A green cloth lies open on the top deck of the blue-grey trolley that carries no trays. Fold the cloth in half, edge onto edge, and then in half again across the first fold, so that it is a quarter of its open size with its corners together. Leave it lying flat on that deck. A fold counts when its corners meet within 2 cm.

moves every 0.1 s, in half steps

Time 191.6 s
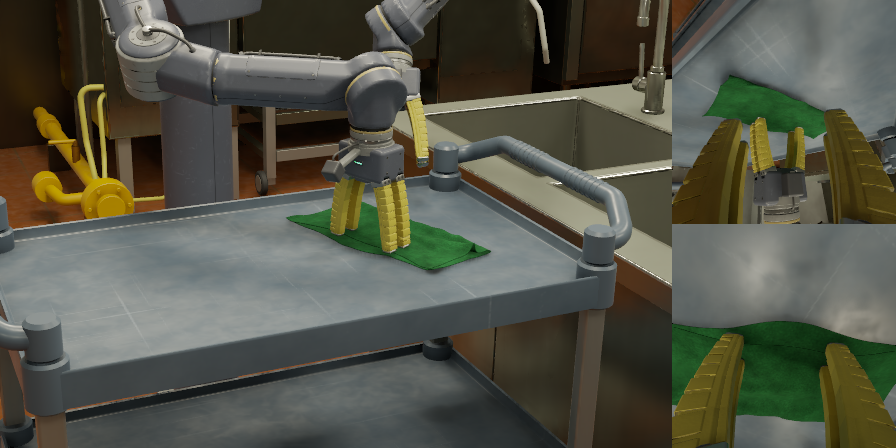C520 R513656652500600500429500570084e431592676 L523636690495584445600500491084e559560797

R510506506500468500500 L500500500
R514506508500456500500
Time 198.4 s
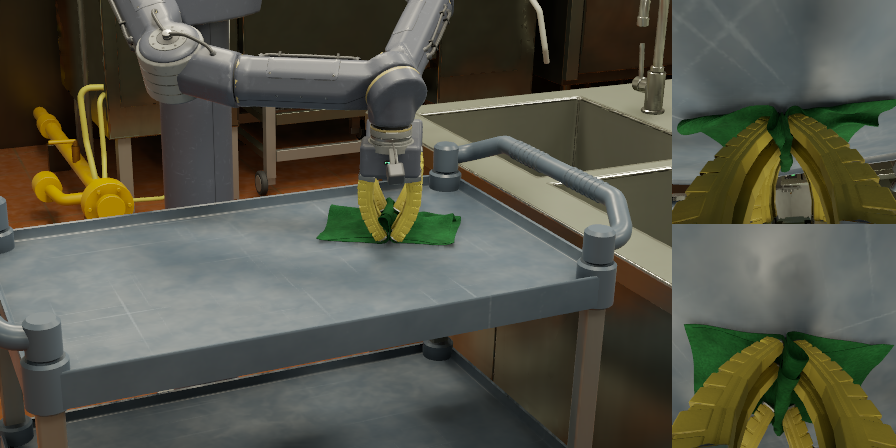C520 R521657657501600500400500508003e438594679 L523654675494584446599500490005e544574785

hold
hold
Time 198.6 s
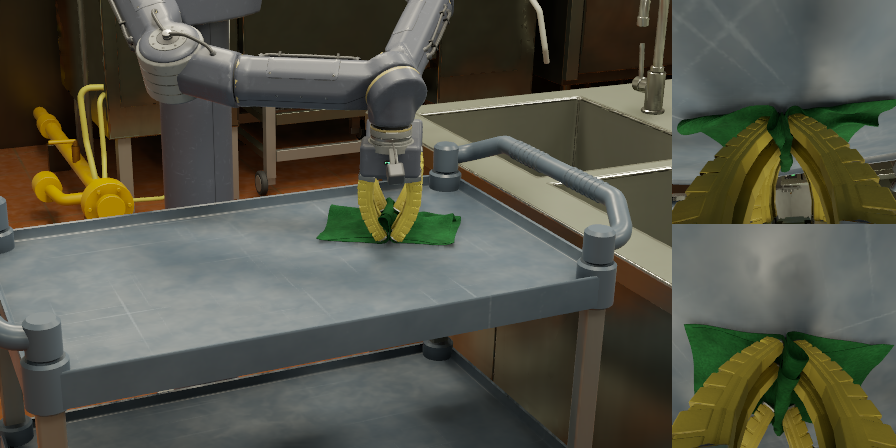C520 R521657657501600500400500508003e438594679 L523654675494584446599500490005e544574785

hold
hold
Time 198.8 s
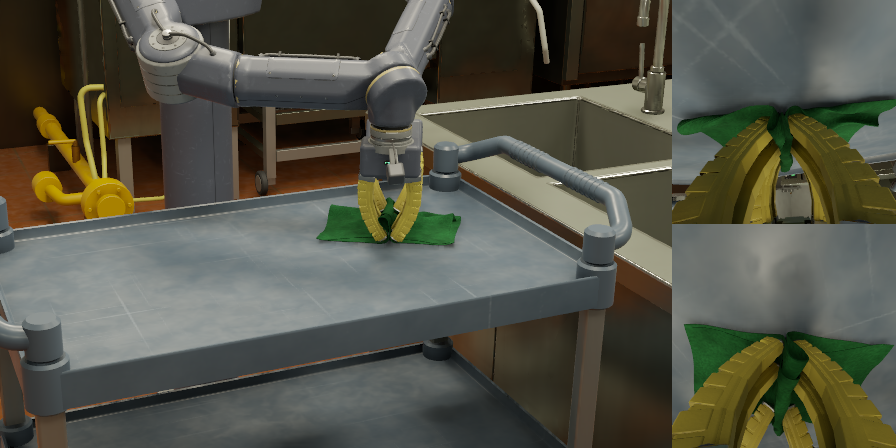C520 R521657657501600500400500508003e438594679 L523654675494584446599500490005e544574785

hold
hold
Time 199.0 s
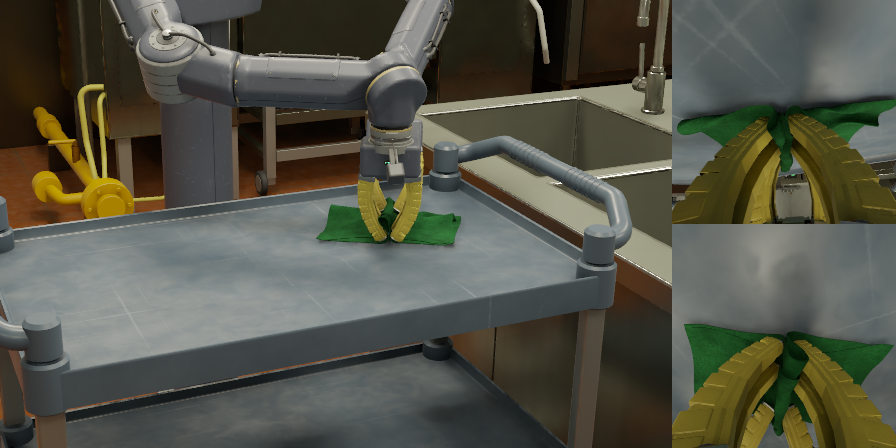C520 R521657657501600500400500508003e438594679 L523654675494584446599500490005e544574785

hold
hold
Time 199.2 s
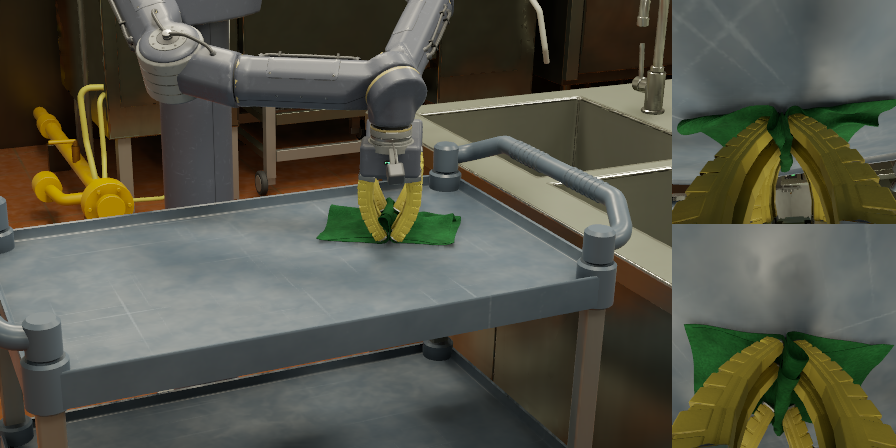C520 R521657657501600500400500508003e438594679 L523654675494584446599500490005e544574785

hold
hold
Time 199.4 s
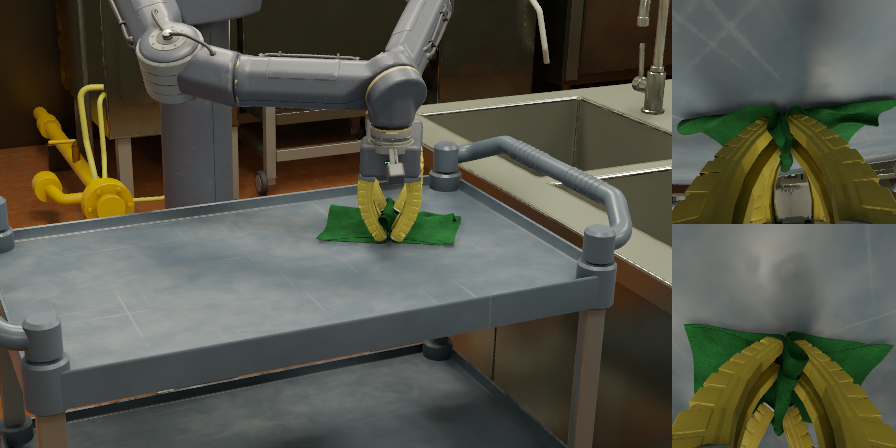C520 R521657657501600500400500508003e438594679 L523654675494584446599500490005e544574785

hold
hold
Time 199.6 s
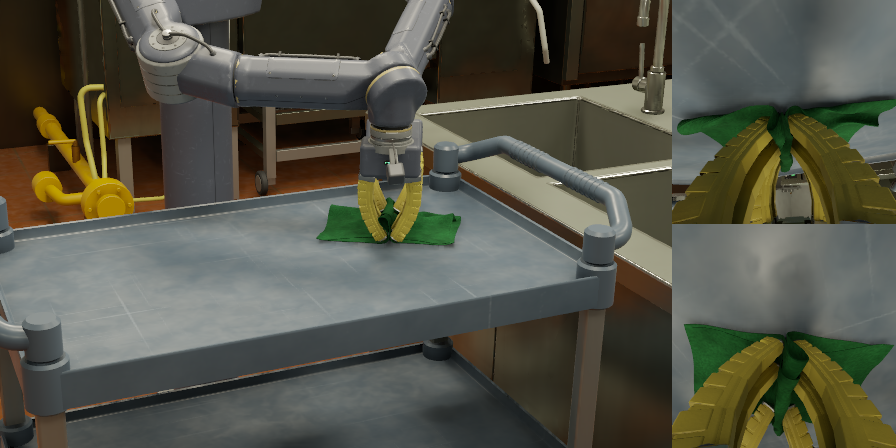C520 R521657657501600500400500508003e438594679 L523654675494584446599500490005e544574785

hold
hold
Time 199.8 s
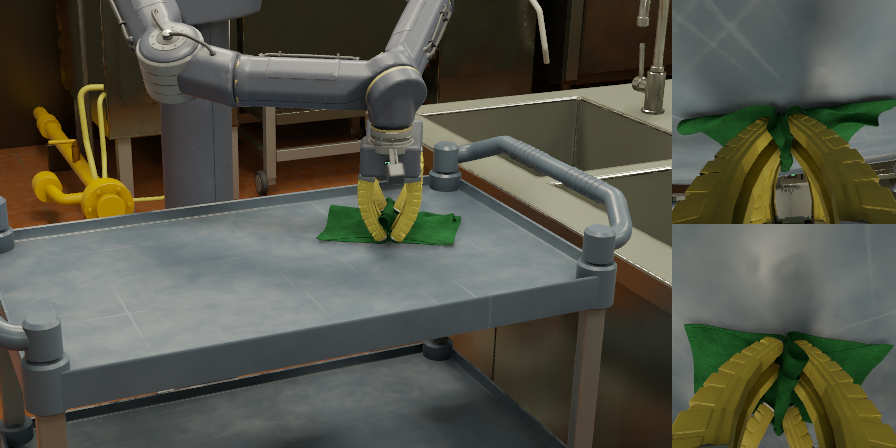C520 R521657657501600500400500508003e438594679 L523654675494584446599500490005e544574785

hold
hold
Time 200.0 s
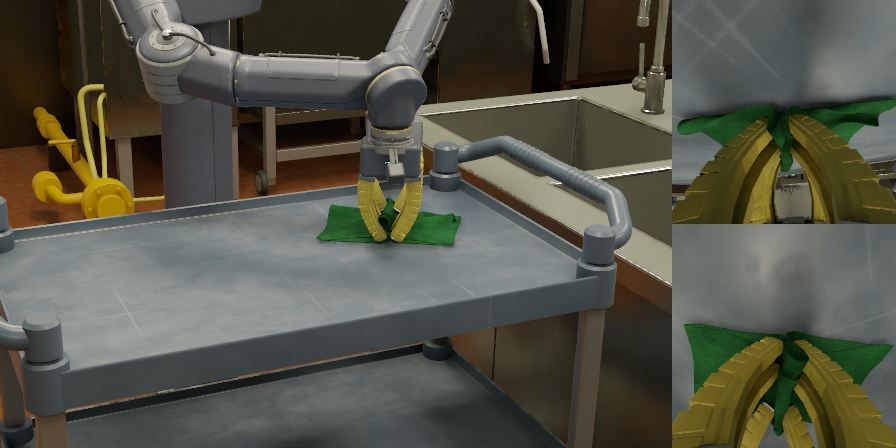C520 R521657657501600500400500508003e438594679 L523654675494584446599500490005e544574785

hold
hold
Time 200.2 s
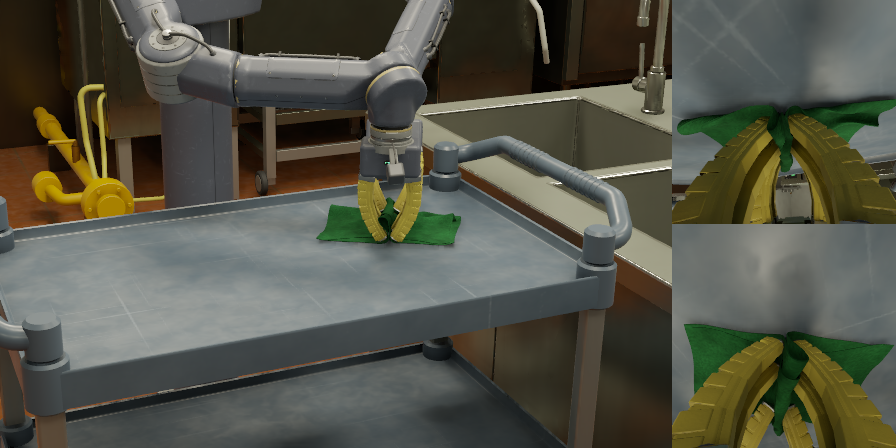C520 R521657657501600500400500508003e438594679 L523654675494584446599500490005e544574785

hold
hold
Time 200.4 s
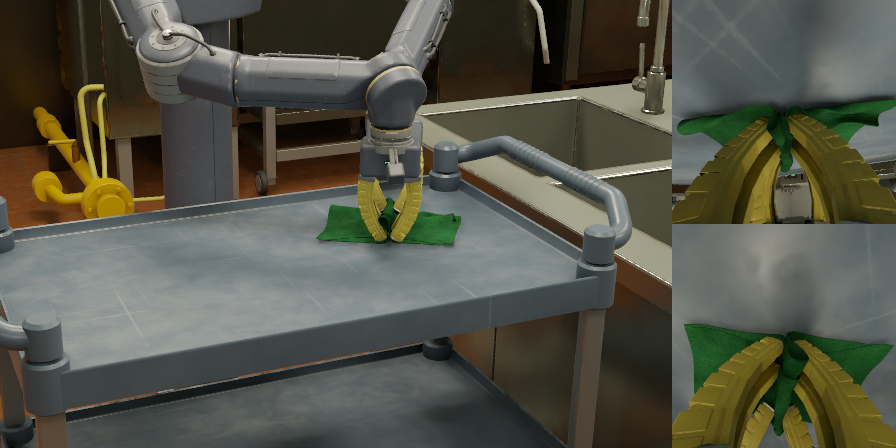C520 R521657657501600500400500508003e438594679 L523654675494584446599500490005e544574785

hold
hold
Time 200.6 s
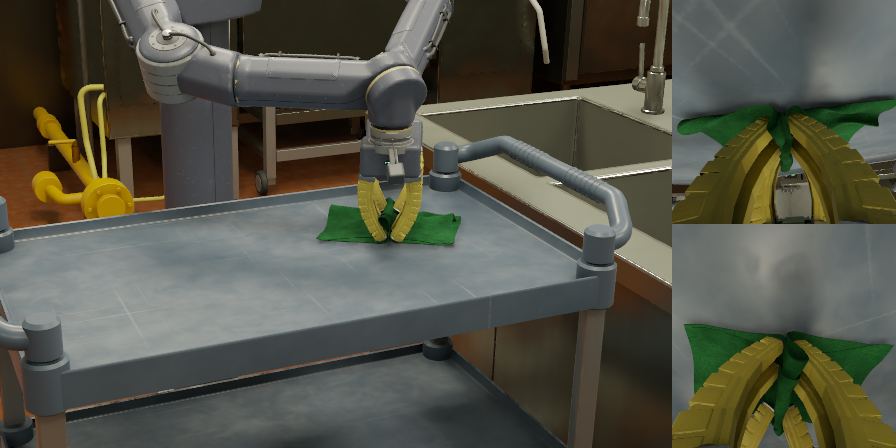C520 R521657657501600500400500508003e438594679 L523654675494584446599500490005e544574785

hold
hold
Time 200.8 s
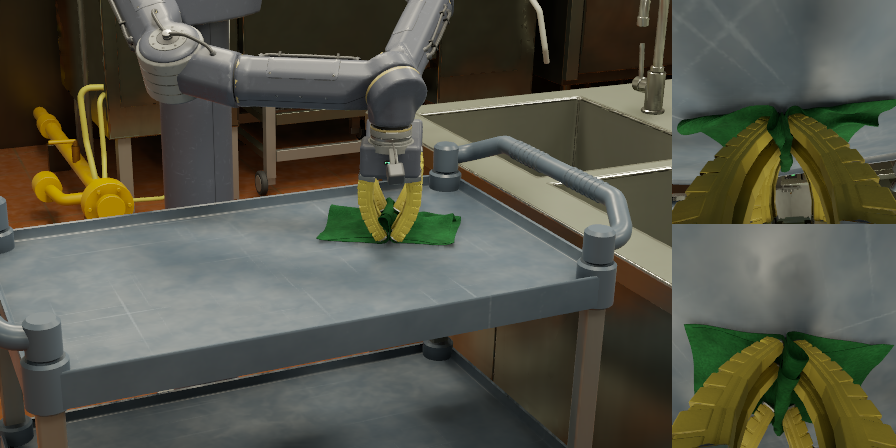C520 R521657657501600500400500508003e438594679 L523654675494584446599500490005e544574785

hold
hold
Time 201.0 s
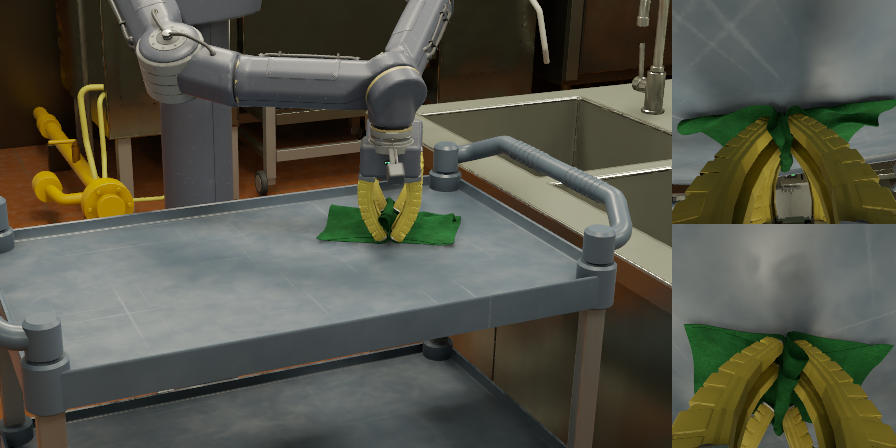C520 R521657657501600500400500508003e438594679 L523654675494584446599500490005e544574785

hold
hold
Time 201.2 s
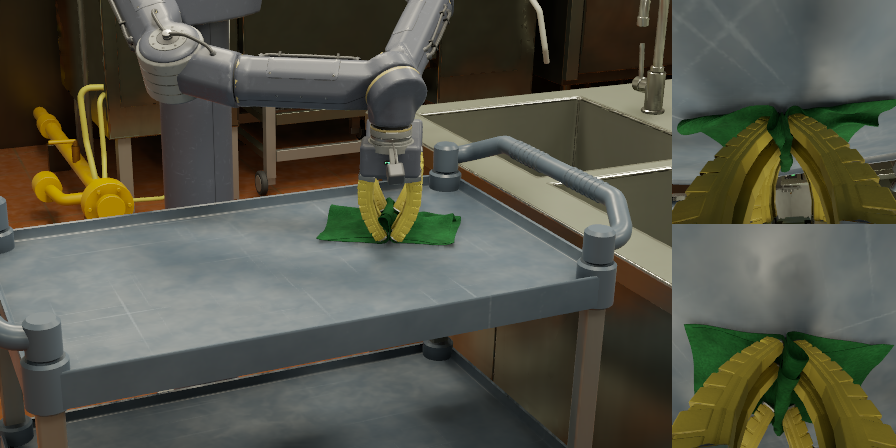C520 R521657657501600500400500508003e438594679 L523654675494584446599500490005e544574785

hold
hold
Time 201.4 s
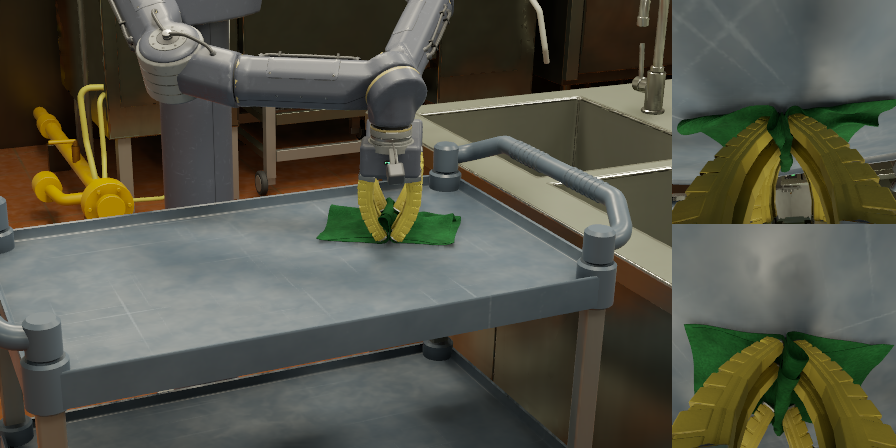C520 R521657657501600500400500508003e438594679 L523654675494584446599500490005e544574785

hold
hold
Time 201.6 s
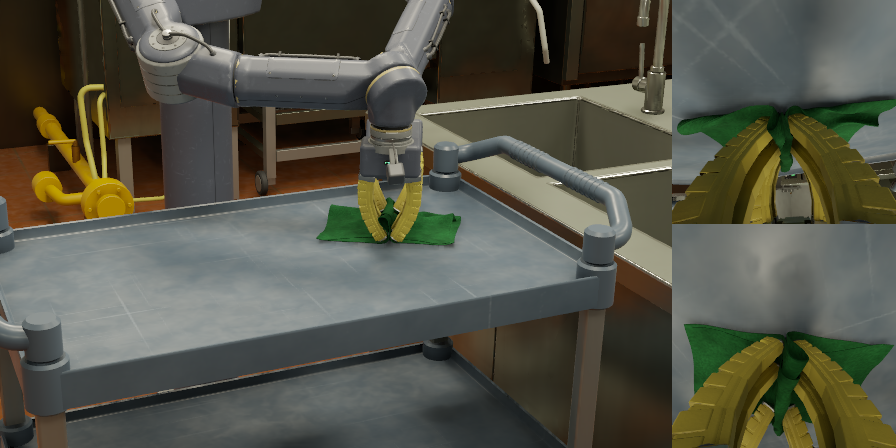C520 R521657657501600500400500508003e438594679 L523654675494584446599500490005e544574785

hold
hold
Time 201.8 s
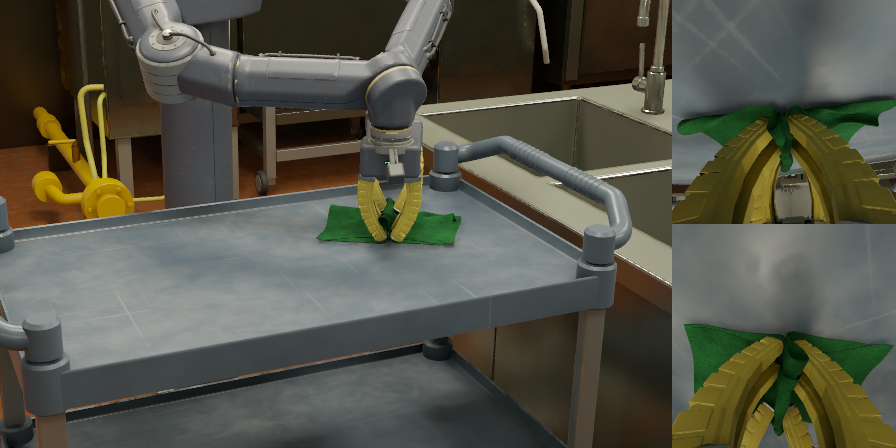C520 R521657657501600500400500508003e438594679 L523654675494584446599500490005e544574785

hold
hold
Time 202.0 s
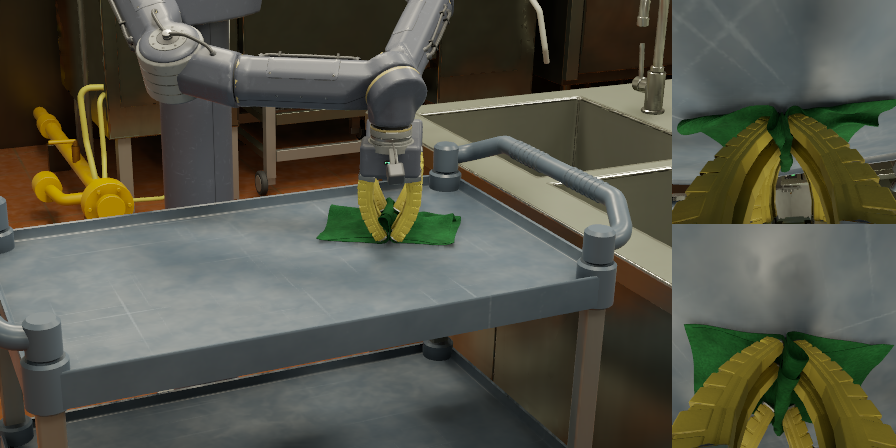C520 R521657657501600500400500508003e438594679 L523654675494584446599500490005e544574785

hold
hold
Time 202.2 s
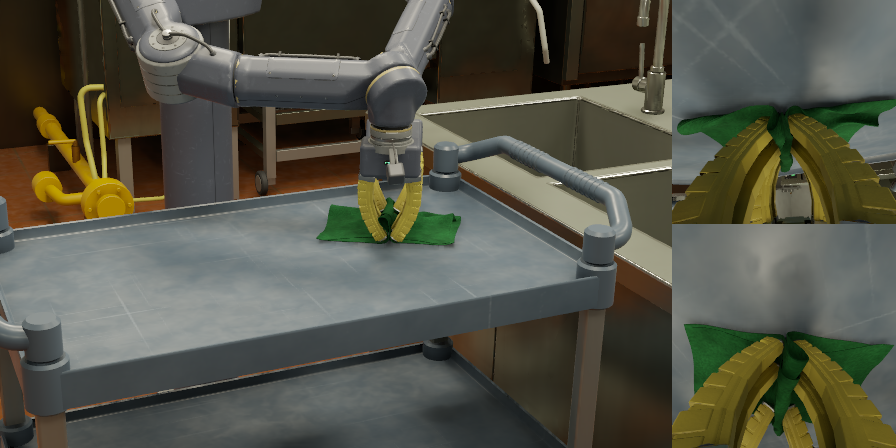C520 R521657657501600500400500508003e438594679 L523654675494584446599500490005e544574785

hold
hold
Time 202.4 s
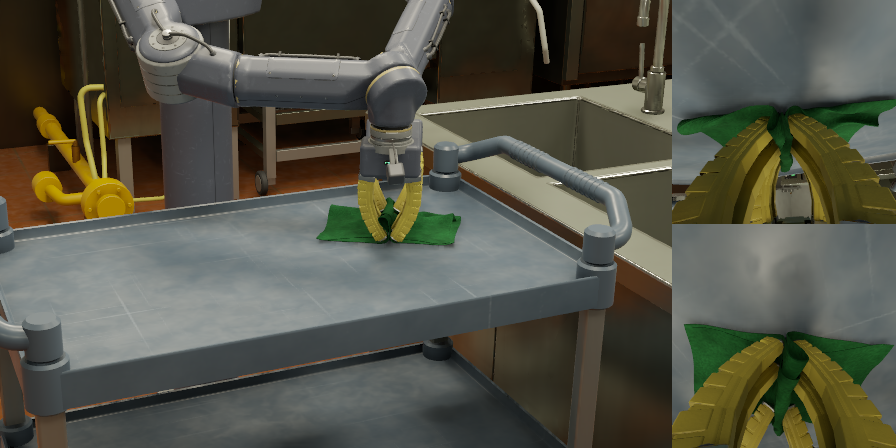C520 R521657657501600500400500508003e438594679 L523654675494584446599500490005e544574785

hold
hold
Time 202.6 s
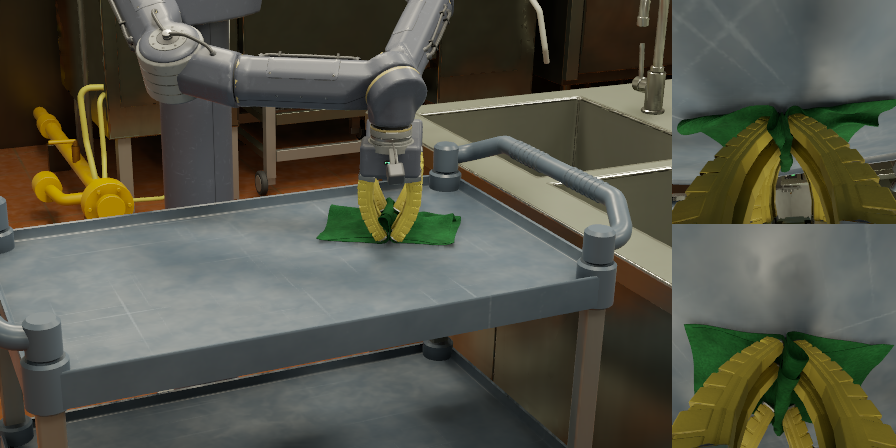C520 R521657657501600500400500508003e438594679 L523654675494584446599500490005e544574785

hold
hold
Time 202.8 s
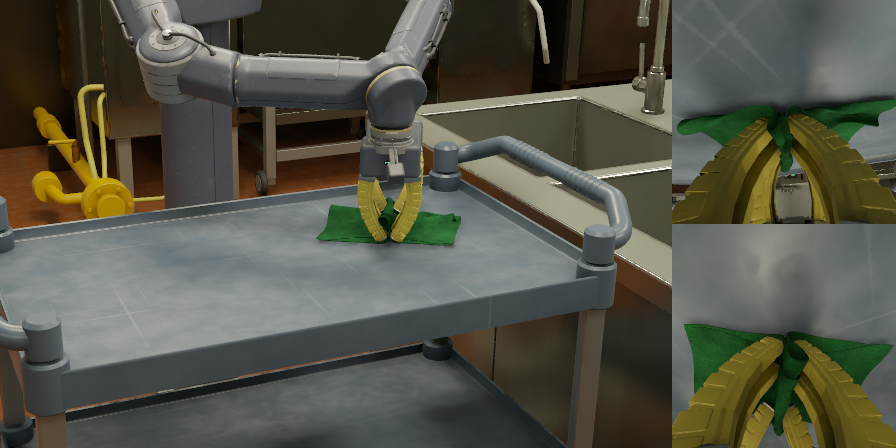C520 R521657657501600500400500508003e438594679 L523654675494584446599500490005e544574785

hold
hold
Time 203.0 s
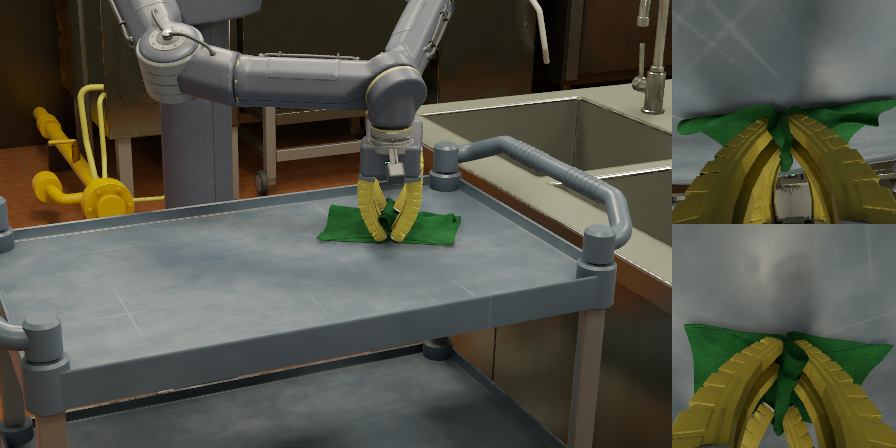C520 R521657657501600500400500508003e438594679 L523654675494584446599500490005e544574785

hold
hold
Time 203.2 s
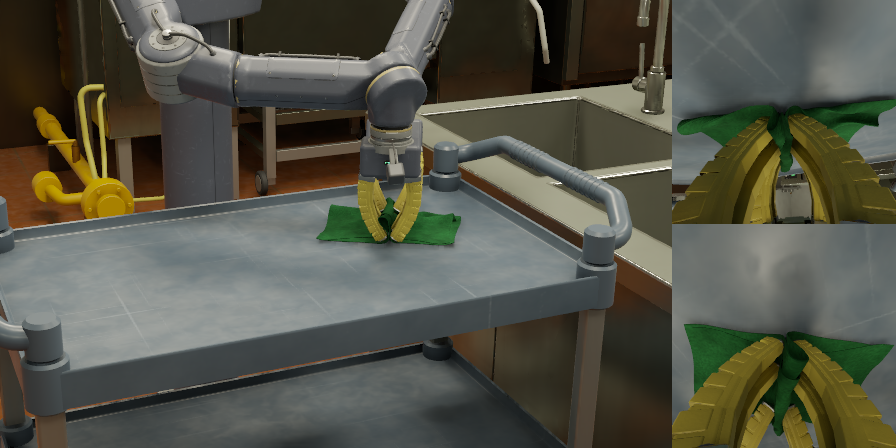C520 R521657657501600500400500508003e438594679 L523654675494584446599500490005e544574785

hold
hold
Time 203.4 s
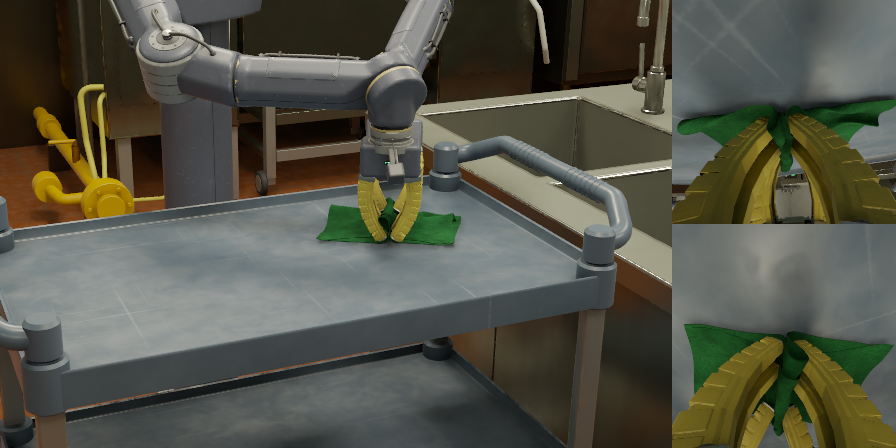C520 R521657657501600500400500508003e438594679 L523654675494584446599500490005e544574785

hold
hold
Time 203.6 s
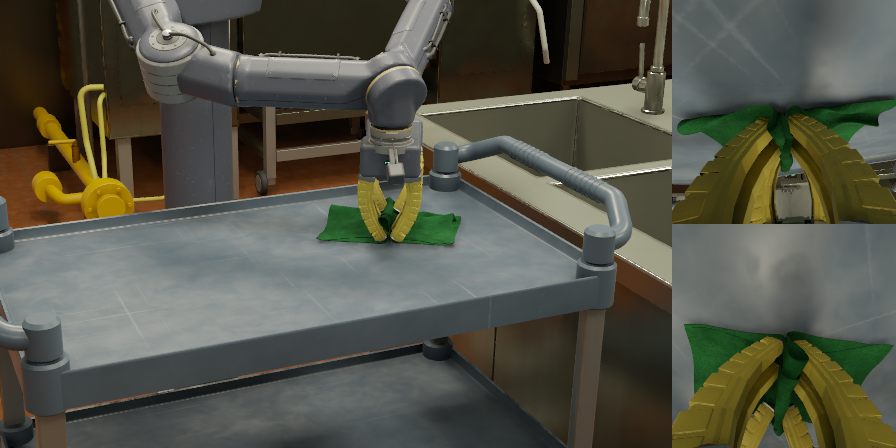C520 R521657657501600500400500508003e438594679 L523654675494584446599500490005e544574785

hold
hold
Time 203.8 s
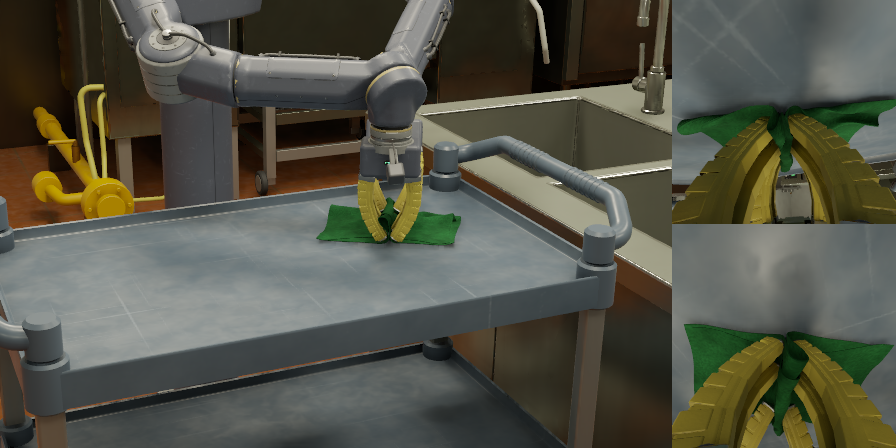C520 R521657657501600500400500508003e438594679 L523654675494584446599500490005e544574785

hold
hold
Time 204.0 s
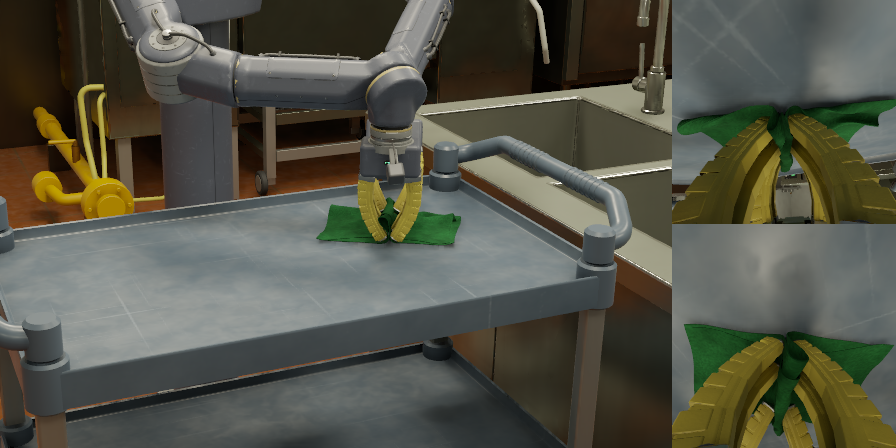C520 R521657657501600500400500508003e438594679 L523654675494584446599500490005e544574785

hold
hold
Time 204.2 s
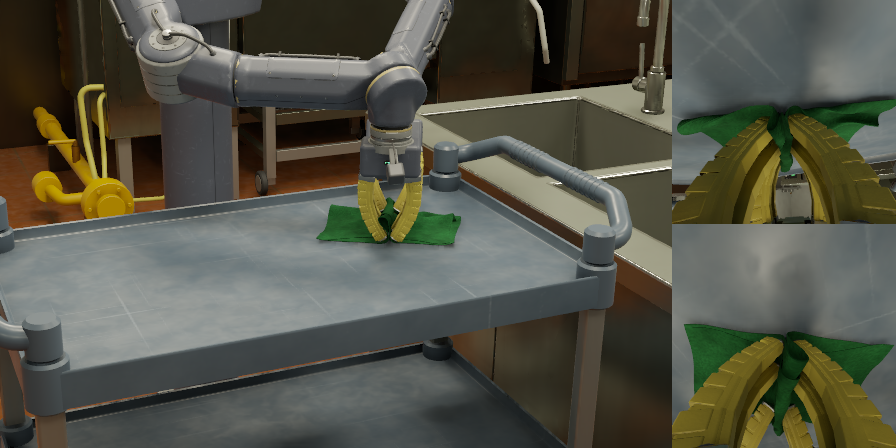C520 R521657657501600500400500508003e438594679 L523654675494584446599500490005e544574785

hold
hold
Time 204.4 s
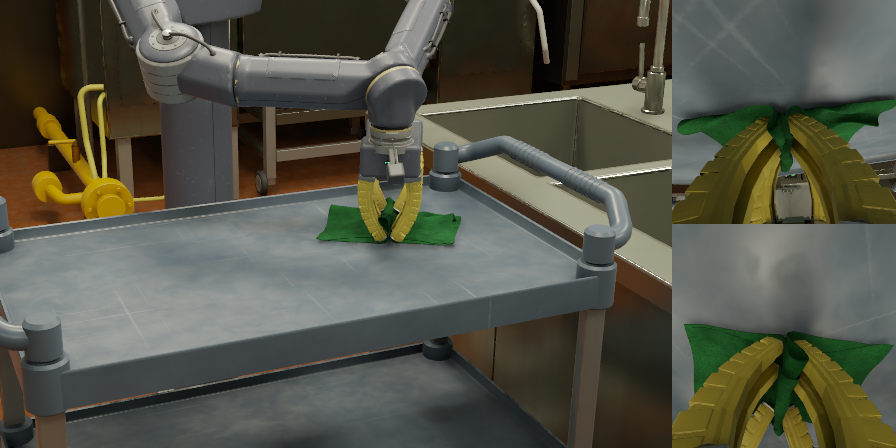C520 R521657657501600500400500508003e438594679 L523654675494584446599500490005e544574785

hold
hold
